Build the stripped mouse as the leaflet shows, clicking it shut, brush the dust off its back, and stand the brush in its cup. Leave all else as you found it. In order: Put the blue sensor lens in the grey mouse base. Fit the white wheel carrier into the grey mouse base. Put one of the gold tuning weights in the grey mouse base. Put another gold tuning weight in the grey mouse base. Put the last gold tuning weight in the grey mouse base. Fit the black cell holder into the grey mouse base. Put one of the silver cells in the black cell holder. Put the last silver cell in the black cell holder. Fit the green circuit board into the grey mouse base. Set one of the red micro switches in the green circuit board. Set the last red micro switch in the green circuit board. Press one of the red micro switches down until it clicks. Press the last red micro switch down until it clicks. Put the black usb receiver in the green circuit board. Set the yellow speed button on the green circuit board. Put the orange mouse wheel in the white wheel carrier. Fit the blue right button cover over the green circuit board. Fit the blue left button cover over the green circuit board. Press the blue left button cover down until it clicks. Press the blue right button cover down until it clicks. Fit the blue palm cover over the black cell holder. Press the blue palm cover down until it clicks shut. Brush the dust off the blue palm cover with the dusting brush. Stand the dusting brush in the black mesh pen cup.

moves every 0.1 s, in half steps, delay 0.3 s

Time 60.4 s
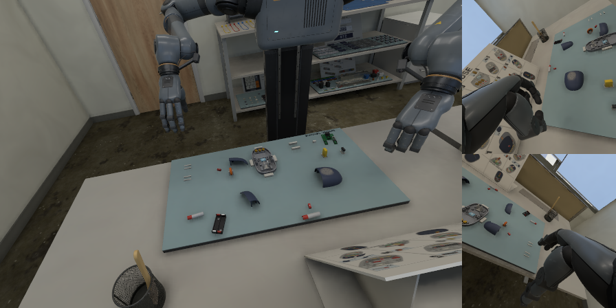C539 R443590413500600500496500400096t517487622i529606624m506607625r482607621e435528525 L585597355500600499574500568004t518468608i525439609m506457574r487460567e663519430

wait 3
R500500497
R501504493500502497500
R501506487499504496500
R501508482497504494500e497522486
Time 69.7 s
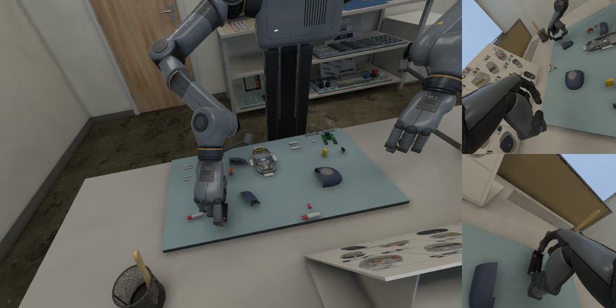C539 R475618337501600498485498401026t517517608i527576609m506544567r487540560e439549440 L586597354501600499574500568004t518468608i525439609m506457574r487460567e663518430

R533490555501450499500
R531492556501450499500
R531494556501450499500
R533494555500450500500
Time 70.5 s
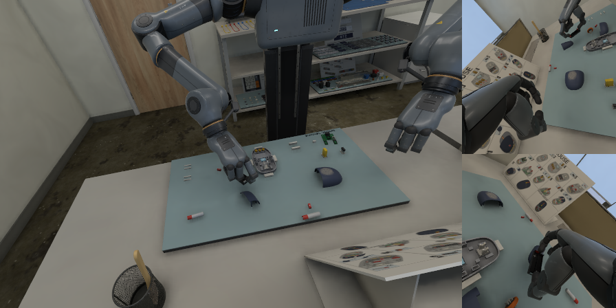C539 R489613361502600498555497417026t517517608i527576609m506544565r487541558e428532450 L586597354501600499574500568004t518468608i525439609m506457574r487460567e663518430

R531498554501450499500
R533500555503450500500
R533504555501450501500
R533506555500450500500
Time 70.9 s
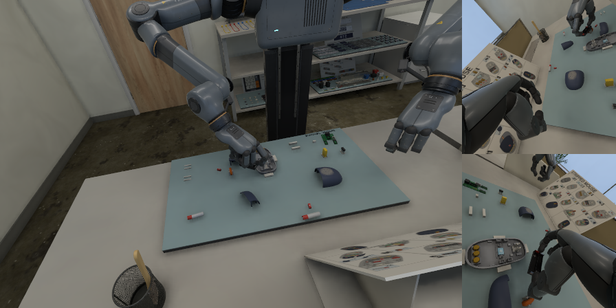C539 R495612373503600499581497441026t517517608i527576609m506544565r487541558e427524450 L586597354501600499574500568004t518468608i525439609m506457574r487460567e663518430

R531508554501450499500
R531512551503454500500
R526518539501464501500e507512484
R514522523500478500500e508508483
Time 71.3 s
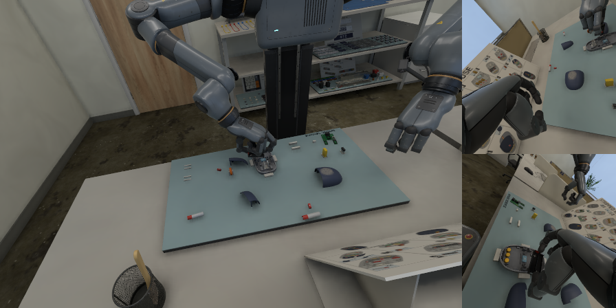C539 R502613384503600499597497474026t517517608i527576609m506544565r487541558e427523449 L586597354501600499574500568004t518468608i525439609m506457574r487460567e663518430

R506522511500488500500e504512493
R501514504e503512497
R499508501e501506499
R500504500e500502500
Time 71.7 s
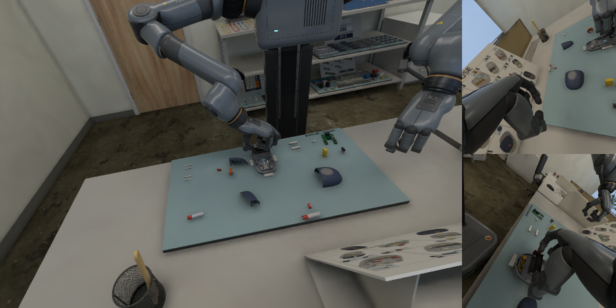C539 R507618392503600500600497498026t517517608i527576609m506544565r487541558e428526446 L586596354501600499574500568004t518468608i525439609m506457574r487460567e663518430

Re501502499
hold
hold
R497500500487500493500
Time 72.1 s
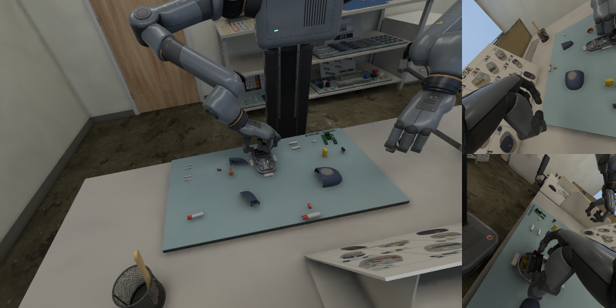C539 R507619392503600500600497498026t517517608i527576609m506544565r487541558e429527446 L586596354501600499574500568004t518468608i525439609m506457574r487460567e663518430

R496500501477500486500
R496506504482500490500
R500512503493500496500
R500512500
R500508497
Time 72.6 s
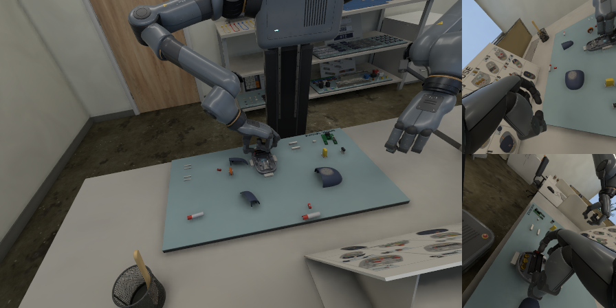C539 R506619391507599492600492498026t517517608i527576609m506544565r487541558e427527449 L586597354501600499574500568004t518468608i525439609m506457574r487460567e663518430

R499504501
R497502506
R497502503503500503500
R499502499509500506500
